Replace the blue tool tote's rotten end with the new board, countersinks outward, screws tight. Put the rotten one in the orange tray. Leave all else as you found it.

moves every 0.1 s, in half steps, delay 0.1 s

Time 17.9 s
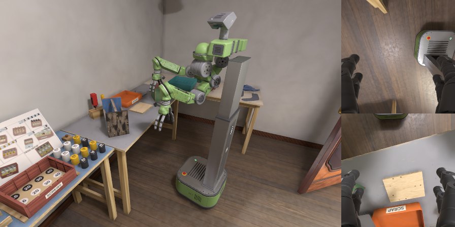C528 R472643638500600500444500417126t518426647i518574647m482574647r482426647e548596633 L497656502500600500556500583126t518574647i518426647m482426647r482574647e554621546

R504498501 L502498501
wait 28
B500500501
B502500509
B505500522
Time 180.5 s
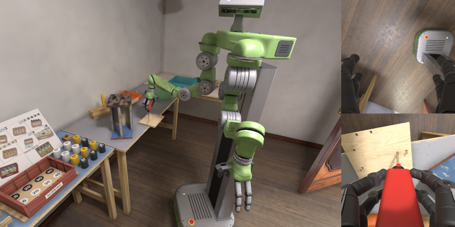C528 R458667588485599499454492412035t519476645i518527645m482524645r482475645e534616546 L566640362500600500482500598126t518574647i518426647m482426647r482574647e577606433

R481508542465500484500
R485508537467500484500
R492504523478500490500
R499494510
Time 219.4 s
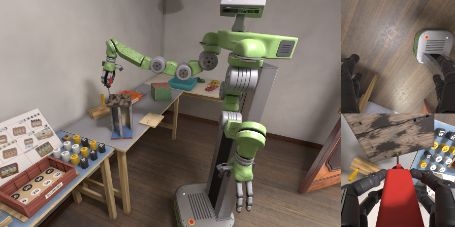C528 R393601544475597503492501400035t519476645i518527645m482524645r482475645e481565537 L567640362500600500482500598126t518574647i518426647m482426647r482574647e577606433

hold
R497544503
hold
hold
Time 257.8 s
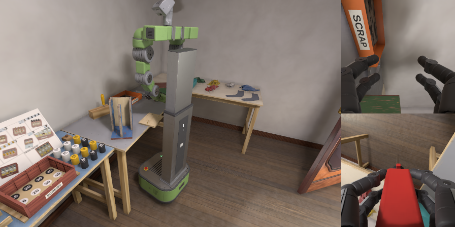C528 R551661746536592516407535510035t519476645i518527646m482524645r482475645e516617660 L444669677418500558500400501065t518541646i518459646m482459646r482541647e468627581

B462517514
B455520516
B449523519
B445525521
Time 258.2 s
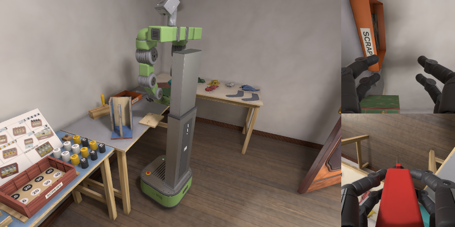C528 R553660733536592518407535507035t519476645i518527646m482524645r482475645e522617646 L450669660416500555500400500065t518541646i518459646m482459646r482541647e476628566

B440527523
B437528523
B435529524
B434530525
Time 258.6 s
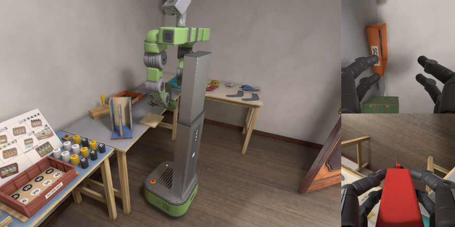C528 R557660713535592520406535501035t519476645i518527646m482524645r482475645e532617624 L459669634413500549500400500065t518541646i518459646m482459646r482541647e491627541

B434530525
L501498498 B435529524
B438527523
B442526522
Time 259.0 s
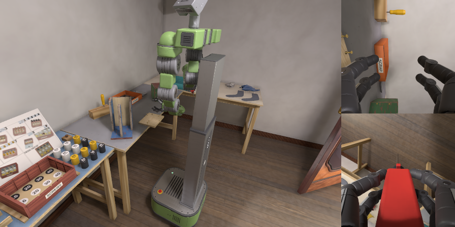C528 R564660690533592522406535494035t519476645i518527646m482524645r482475645e544617601 L471669604410500543500400500065t518541646i518459646m482459646r482541647e510627515

B447524520
B453521518
B459518515
B467515512
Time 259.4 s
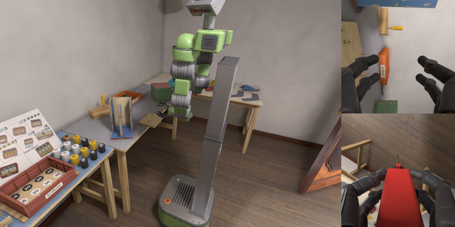C528 R571660673531592524407535489035t519476645i518527646m482524645r482475645e556617582 L483669581407500537500400500065t518541646i518459646m482459646r482541647e527627495

B475512509
B483508507
B491504504
hold
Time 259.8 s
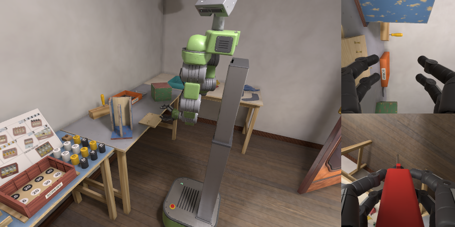C528 R574660664531592525407535486035t519476645i518527646m482524645r482475645e562617573 L490668570406500534500400500065t518541646i518459646m482459646r482541647e536627485

hold
hold
hold
hold
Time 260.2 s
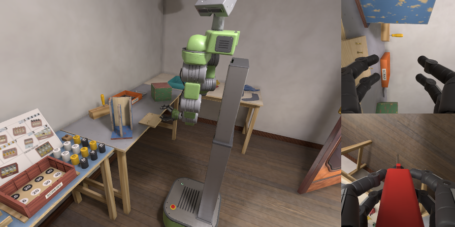C528 R574660664531592525407535486035t519476645i518527646m482524645r482475645e563617573 L489669570406500534500400500065t518541646i518459646m482459646r482541647e536627484

hold
hold
hold
hold
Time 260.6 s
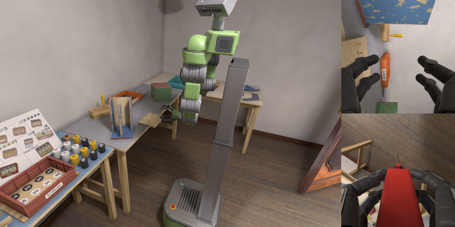C528 R574660664531592525407535486035t519476645i518527646m482524645r482475645e563617572 L489669569406500534500400500065t518541646i518459646m482459646r482541647e536627484

hold
R501502496 L501504498
R501512496e499516502 L501514496e499516502
R501526496e499532502 L501528496e500532500
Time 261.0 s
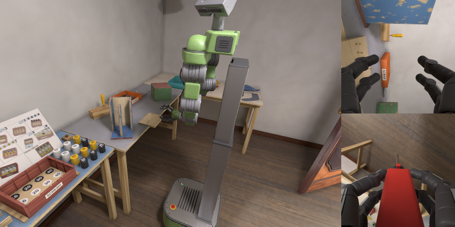C528 R574661664531592525407535486035t519476645i518527646m482524645r482475645e563618572 L489669570406500534500400500065t518541646i518459646m482459646r482541647e536627484

R499538496e499542502 L501542496e500542500
R499546497e500544500 L501550498e501542509
R501548498t499537481e500546500 L501552498e502544507
R501546498e499546502 L501548498e501546504
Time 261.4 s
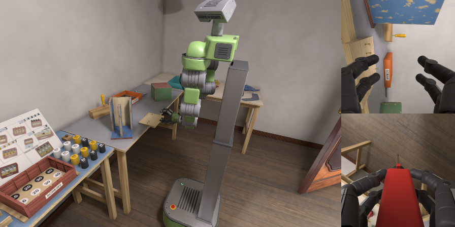C528 R574669664531592525407535486035t519476645i518527646m482524645r482475645e563625572 L489678569406500534500400500065t518541646i518459646m482459646r482541647e536635485

R501540498e499544502 L501542496e500546500
R499538496e499544502 L499540496e500544500
R499538496e499542502 L499540496e500542500
R501538496e499542502 L501540498e499542502
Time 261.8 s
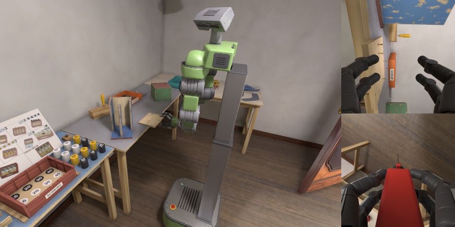C528 R574679664531592525407535486035t519476645i518527646m482524645r482475645e563635572 L489688569406500534500400500065t518541646i518459646m482459646r482541647e536645485

R501538498e499542502 L501542498e501544503
R501540498e499544502 L501544498e501544503
R501540498e499544502 L501544498e499544502
R501540498e499544502 L501542498e500544500
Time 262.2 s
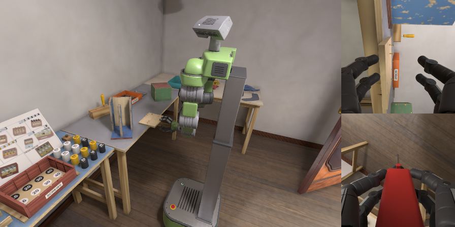C528 R574688664531592525407535486035t519476645i518527646m482524645r482475645e563644572 L489697569406500534500400500065t518541646i518459646m482459646r482541647e536654485

R501532498e499542502 L501534498e499544496
R499520496e499532502 L501522496e498536493
L501510496e499520496
R501498498
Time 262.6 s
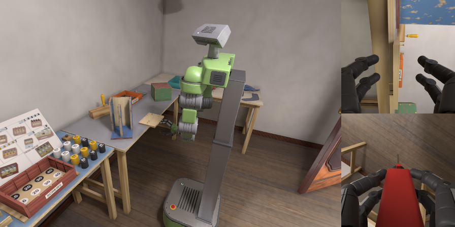C528 R574696664531592525407535486035t519476645i518527646m482524645r482475645e563653572 L489704569406500534500400500065t518541646i518459646m482459646r482541647e536663484

L501498498
hold
hold
hold
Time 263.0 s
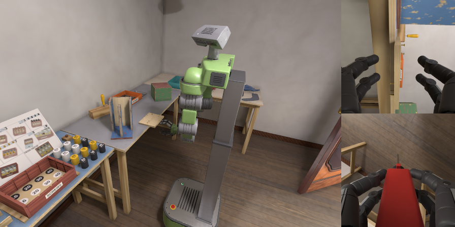C528 R574696664531592525407535486035t519476645i518527646m482524645r482475645e563653573 L489704569406500534500400500065t518541646i518459646m482459646r482541647e536663484

L499500491
L497500484
hold
L500498494
hold
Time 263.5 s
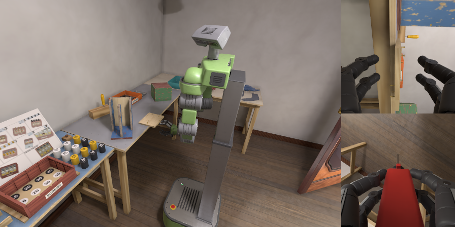C528 R574696664531592525407535486035t519476645i518527646m482524645r482475645e563653573 L489705568406500534500400500065t518541646i518459646m482459646r482541647e536664482

hold
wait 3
L499500497
hold
L501500498
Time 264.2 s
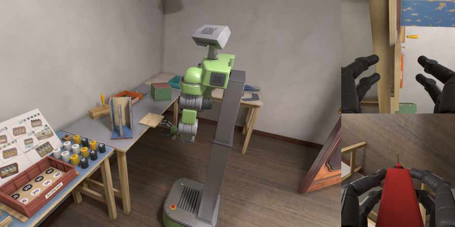C528 R574696664531592525407535486035t519476645i518527646m482524645r482475645e563653573 L489705568406500534500400500065t518541646i518459646m482459646r482541647e536664482

hold
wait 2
L495498509t500497500i500503500m500503500r500497500
L488498523t500495500i500505500m500505500r500495500
L480496540t500495500i500505500m500505500r500495500
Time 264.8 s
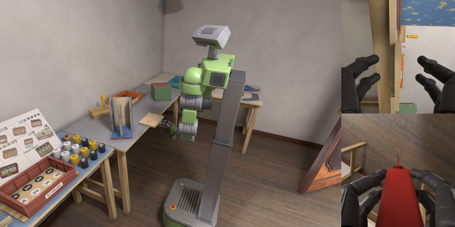C528 R574696664531592525407535486035t519476645i518527646m482524645r482475645e563653573 L488705569406500534500400500063t518539646i518460646m482460646r482540647e536664483

L473498548t500495500i500505500m500505500r500495500
L461498546t500495500i500505500m500505500r500495500
L450498533t500495500i500505500m500505500r500495500
L448498522501500498500t500495500i500505500m500505500r500495500
